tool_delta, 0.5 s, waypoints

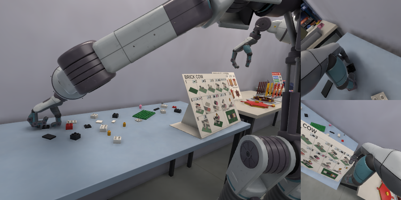R 582 13 1186, 15 98 -16, -64 22 74, 45, tips 21 26 153, 30 90 155, 5 91 154. L -480 392 844, 0 100 1, 92 0 40, 27, tips 24 -26 133, 25 -91 135, 8 -55 93. Base. Camera 394, 2 24 97, 100 -9 0

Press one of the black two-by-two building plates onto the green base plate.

R500501500500500500501t500500500i500500500m500500500 L500500503500500500500t500500500i500500500m500500500 B500500500
